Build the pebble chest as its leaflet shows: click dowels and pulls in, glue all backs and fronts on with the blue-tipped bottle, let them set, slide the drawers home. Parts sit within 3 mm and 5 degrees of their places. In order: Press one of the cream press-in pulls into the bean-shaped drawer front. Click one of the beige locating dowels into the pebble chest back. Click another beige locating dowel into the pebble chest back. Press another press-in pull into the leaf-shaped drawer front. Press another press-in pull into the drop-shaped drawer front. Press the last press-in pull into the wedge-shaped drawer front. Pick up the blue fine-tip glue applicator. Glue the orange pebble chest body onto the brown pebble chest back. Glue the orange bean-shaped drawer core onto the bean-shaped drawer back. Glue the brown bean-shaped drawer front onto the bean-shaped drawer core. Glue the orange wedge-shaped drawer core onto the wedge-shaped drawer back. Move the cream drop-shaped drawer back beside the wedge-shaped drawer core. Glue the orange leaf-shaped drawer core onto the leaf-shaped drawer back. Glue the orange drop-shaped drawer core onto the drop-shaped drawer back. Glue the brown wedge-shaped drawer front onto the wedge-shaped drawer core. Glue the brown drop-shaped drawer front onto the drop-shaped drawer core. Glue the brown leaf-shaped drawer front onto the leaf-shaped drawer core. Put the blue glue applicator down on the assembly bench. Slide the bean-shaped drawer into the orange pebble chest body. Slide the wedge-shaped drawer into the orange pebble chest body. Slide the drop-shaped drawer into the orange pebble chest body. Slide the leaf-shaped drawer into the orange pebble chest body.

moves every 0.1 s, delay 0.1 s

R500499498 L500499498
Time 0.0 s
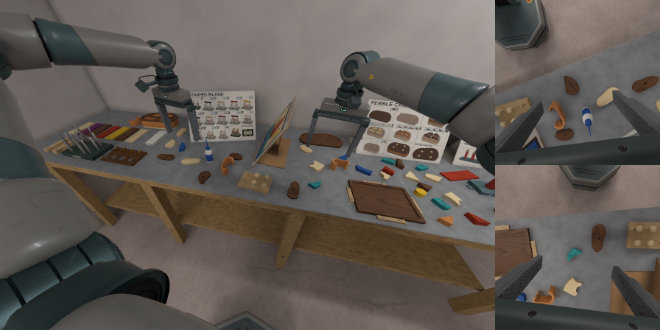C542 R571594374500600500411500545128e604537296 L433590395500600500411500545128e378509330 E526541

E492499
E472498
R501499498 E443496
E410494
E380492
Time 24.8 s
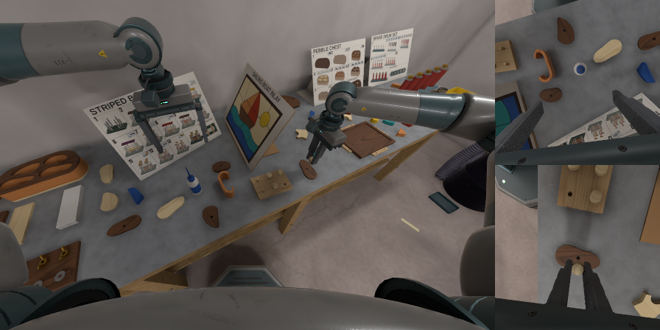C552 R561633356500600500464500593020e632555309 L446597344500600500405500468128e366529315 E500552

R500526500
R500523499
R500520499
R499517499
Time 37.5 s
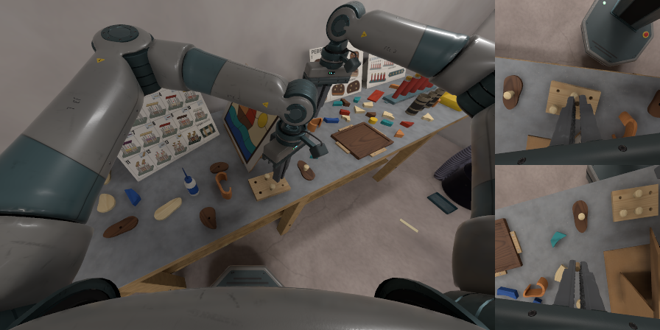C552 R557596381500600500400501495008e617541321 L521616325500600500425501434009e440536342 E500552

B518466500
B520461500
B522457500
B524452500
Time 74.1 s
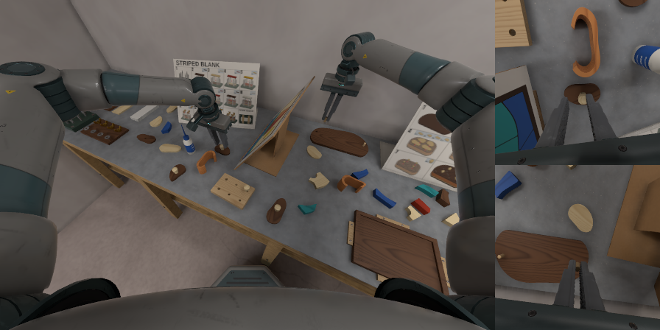C553 R583615401500600500410500543008e616550322 L469632379509598517410500544032e388546331 E500552

L494487417500509500500
L494494415499509500504e479494487
L504497416499510500500e492496495
L523499425499510500500e516497509
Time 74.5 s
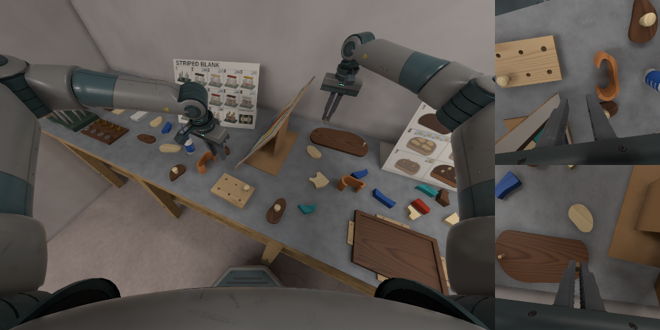C553 R583615401500600500410500543008e616551322 L469626355510598518415500553036e380542327 E500552

L545500438499510500500e540499522
L557500454499509500500
L559500467499507500500
L550499476499506500500
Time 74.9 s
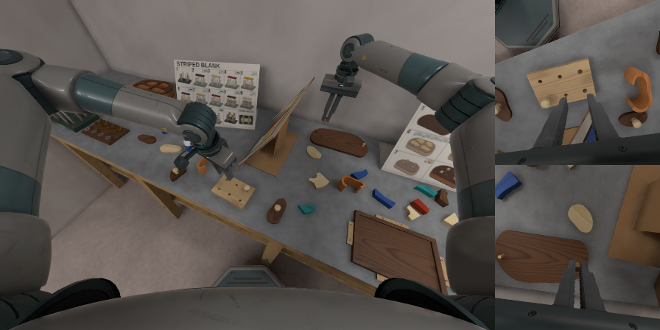C552 R583616402500600500410500543008e616551323 L479626334512598516421500561036e389541332 E500552

L536500483
L523499488
hold
hold
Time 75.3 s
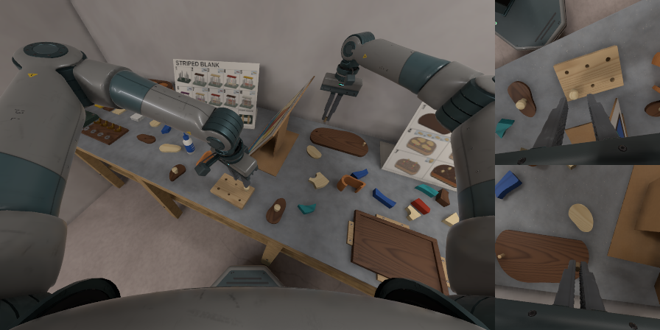C553 R583615402500600500410500543008e615550322 L492626328512598515424500565036e403541337 E500552

hold
hold
L501510501
L502521503500501500500
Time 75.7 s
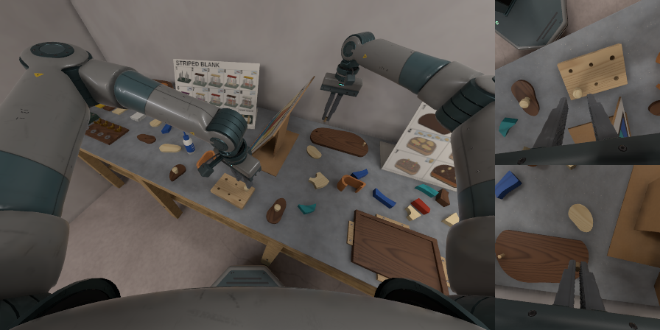C553 R583615402500600500410500543008e615550322 L494626327513598515424500565036e405541338 E500552

L503531504
L503534505
L503530504
L502524502
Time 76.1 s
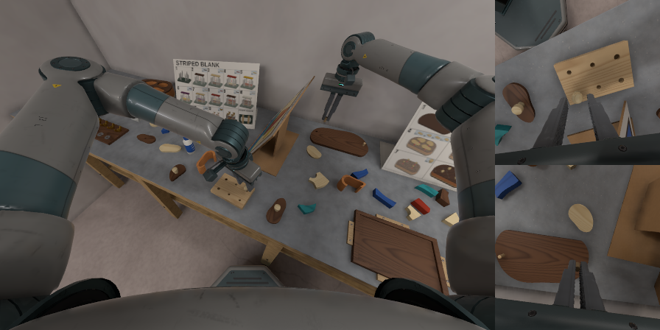C553 R583615402500600500410500543008e615550322 L495635329513598514425500566036e406547339 E500552

L502514501
L500507500
hold
hold
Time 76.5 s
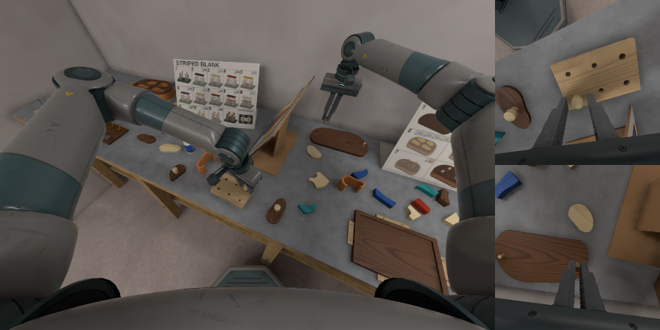C553 R583615402500600500410500543008e615550322 L496640330513598514425500566036e407552339 E500552

hold
L499499499500500500464
hold
hold
hold
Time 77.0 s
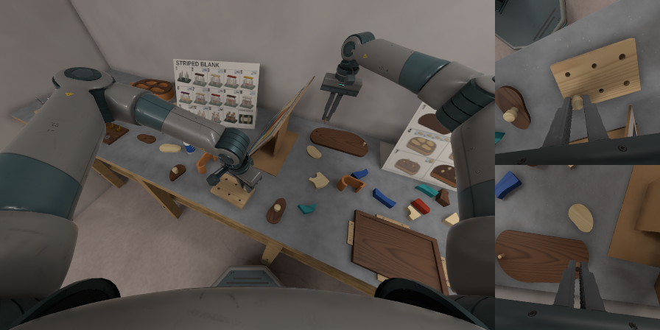C553 R583615402500600500410500543008e615550322 L495640330513598514425500566020e407552339 E500552

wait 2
L500487498e499488500
L497474500500499499500
L485460507501496499500
L468455517500492500500
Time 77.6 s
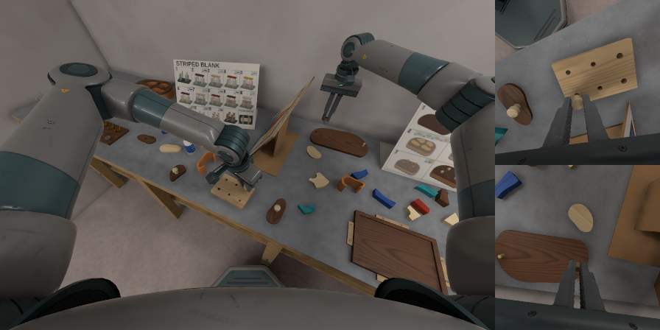C553 R583616401500600500410500543008e615551322 L495637330513598514425500566020e407550339 E500552

L449459529500488500500
L435467537500485500500
L427476542500482500500e432485465
L423482544500481500500
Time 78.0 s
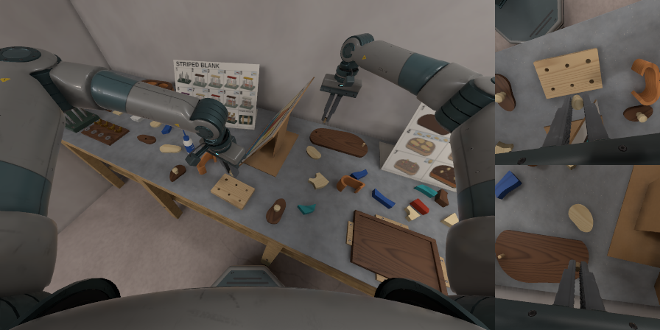C553 R583616402500600500410500543008e615551322 L480625339512598516417501556020e392541333 E500552

L422486544500481501500
L421490544500481501500
L421493544500481501500
L421496545500481501500e459502466
